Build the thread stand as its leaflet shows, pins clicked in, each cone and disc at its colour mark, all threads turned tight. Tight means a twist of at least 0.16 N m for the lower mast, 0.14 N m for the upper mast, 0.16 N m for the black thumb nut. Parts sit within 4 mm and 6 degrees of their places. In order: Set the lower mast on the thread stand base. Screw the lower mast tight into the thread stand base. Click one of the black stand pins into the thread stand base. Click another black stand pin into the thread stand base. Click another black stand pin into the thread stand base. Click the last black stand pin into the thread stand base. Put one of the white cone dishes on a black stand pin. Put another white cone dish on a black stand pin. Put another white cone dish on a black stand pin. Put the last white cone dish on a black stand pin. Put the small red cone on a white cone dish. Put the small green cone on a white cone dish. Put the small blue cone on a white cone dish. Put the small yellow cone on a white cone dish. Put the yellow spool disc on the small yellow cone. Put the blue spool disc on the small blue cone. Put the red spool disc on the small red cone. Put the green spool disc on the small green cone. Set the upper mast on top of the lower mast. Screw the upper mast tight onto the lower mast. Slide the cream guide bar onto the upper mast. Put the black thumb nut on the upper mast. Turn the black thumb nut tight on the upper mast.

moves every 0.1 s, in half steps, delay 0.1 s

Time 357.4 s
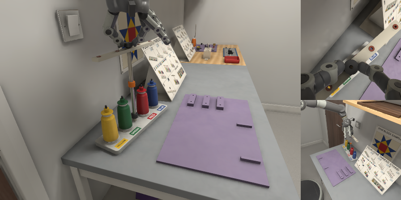C526 R482520403487586549597500525022t500477676i530620661m500522677r470620661e583441340

R500500500500520500500i500492506r500492506
R497500501500528500500i500492506r500492506
R497500501500530500500i500492505r500492505
R497500501500532500500i500492505r500492505
R498500499500532500500i500492505r500492505
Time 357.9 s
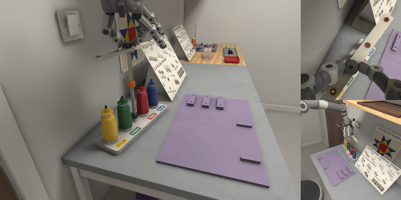C526 R481520403498586551600500503021t500477675i530609669m500522677r470609669e577447339

R497500501501532498500i500492505r500492505
R497500501501532498500i500492504r500492504
R497500501502532501500
R499500502502530501500
R500500500500520500500i500496501r500497501
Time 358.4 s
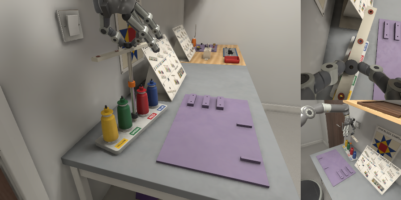C526 R481520403514586549596500472021t500477675i530598675m500522678r470598675e567461340

hold
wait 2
Rt500508497m500486495
R502500501500500500500t500503499m500495498
Rt500499500m500501500
R500498500500498500500t500498500m500502500
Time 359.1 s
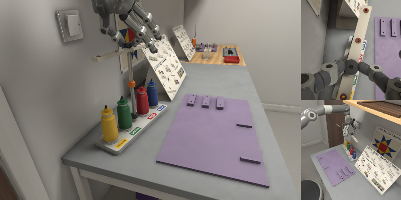C526 R481520403517586549595500467022t500477675i530594676m500522678r470595676e564467342

R502496501500482500500t500497500m500503500
R504494500500466500500t500497500m500503500
R505490498500458500500t500497500i500504498r500504498
R505492498499450502500i500506498r500506497
R504498500499440502500i500505498
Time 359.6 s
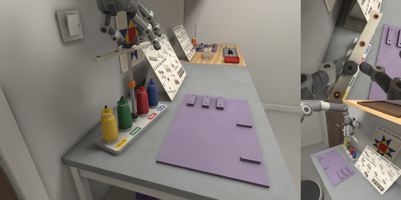C526 R481519404504586551600500493030t500473675i530596675m500526678r470597675e571455338

R507498499499438502500t500499500i500513493r500514492
R503498497499460502500t500498500i500516490r500518489
Ri500516490m500501500r500519488
Ri500513491r500513491
R499500502500500500500i500509493r500508494
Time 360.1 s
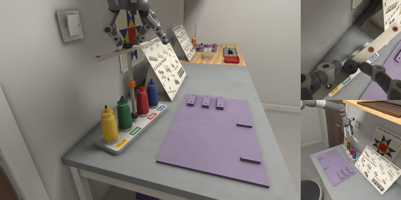C526 R482519403485586549596500528032t500471675i530614665m500527678r470618662e584440339

Rt500504500i500509493m500495500r500505496
R502502501m500495500
R500506500500502500500
R500506500t500504500m500495500
R500504500500502500500t500504500m500495500
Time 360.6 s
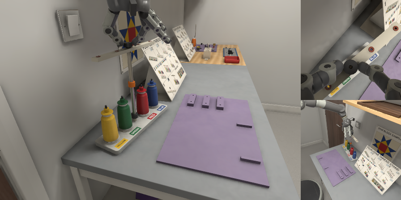C526 R482520403486586549596500527025t500474675i530625657m500523678r470623658e584440339

Rt500499500m500499500
R500502500500502500500t500503499i500497502m500493498r500500499
Rt500508497i500493506m500486494r500496503
R500502500500504500500t500512496i500493506m500482493r500493506
R498502499500514500500i500492506r500493506
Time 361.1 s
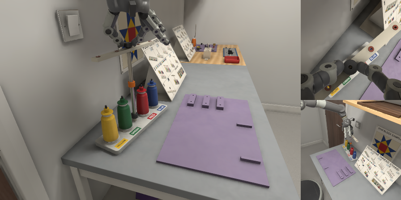C526 R482520403486586550597500526021t500476675i530621660m500520677r470618663e583441339

R498500499500522500500t500512496i500492506r500494504
R496502500501528498500i500492506m500483493r500495504
R497500501501532498500i500492505m500482493r500495503
R496500500500534500500i500492505r500494504e465540505
R497500501500532500500t500511497i500492505r500495503
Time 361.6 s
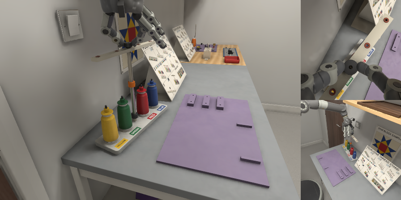C526 R481520403499586552600500502020t500477675i530609669m500520678r470609670e576448337

R497500501500532500500i500492505r500495503
R497500501500534500500i500492505
R497500501500534500500
R497502501500530500500r500497501
R500502500500518500500
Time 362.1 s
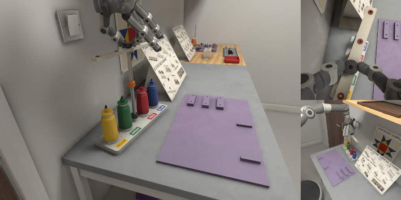C526 R481520403514586549596500472020t500477675i530599675m500521678r470603673e567462340

hold
Ri500500499r500496502
hold
Rt500507498i500501500m500487495
Rt500502500i500501500m500496499r500501499
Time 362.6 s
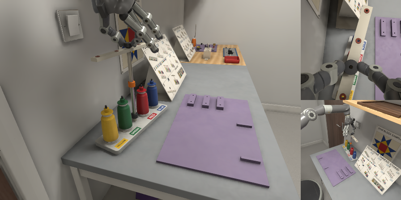C526 R481520403516586549595500468021t500477675i530598675m500521678r470598675e564466341

Rt500499500m500501500r500503498
Rt500498500m500502500
R500498496t500496500m500503500r500502499
R499490478503500499500t500495500i500501499m500505500r500502499
R504484458505500498500t500485500i500514492m500513500r500512493
R524486449508500497500t500479500i500520488m500520500r500518489
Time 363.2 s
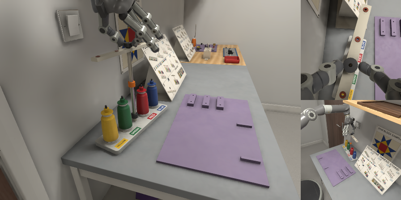C526 R481519401517586549594500467028t500473675i530598675m500525678r470601673e564466340

R542492452508500497500i500520486r500518488
R554494460510500498500i500513490r500513490
R568494468512500496500t500495500i500509492
R583494474514502493500i500507494m500502500r500505496
R592486482514502493500i500505496
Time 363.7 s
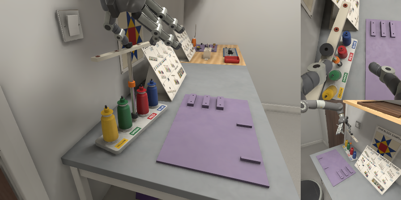C526 R493517390518580557595501468067t500453675i530619662m500544678r470620661e575449326

R598470493516502494500i500505496r500504496e572434474
R592464504514500493500i500503497
R569476512509500495500
R540490514506502496500i500502498
R515498511
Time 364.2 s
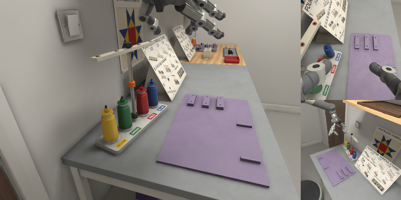C526 R517511389521572566595501468069t500453676i530622659m500545678r470624657e593432320

hold
R502498501
hold
R500500500
hold
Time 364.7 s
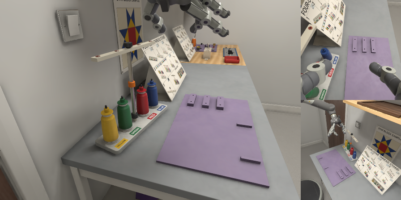C526 R519510390523571567594500467069t500453676i530623659m500545678r470624657e594432320

hold
hold
hold
hold
hold
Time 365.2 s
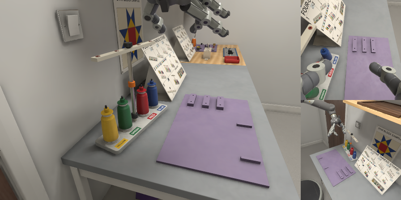C526 R519510390523571567594500467069t500453676i530623659m500545678r470624657e594432319

hold
hold
hold
hold
hold
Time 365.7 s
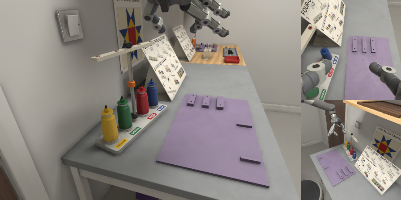C526 R519510390523571567594500467069t500453676i530623659m500545678r470624657e594432319

done
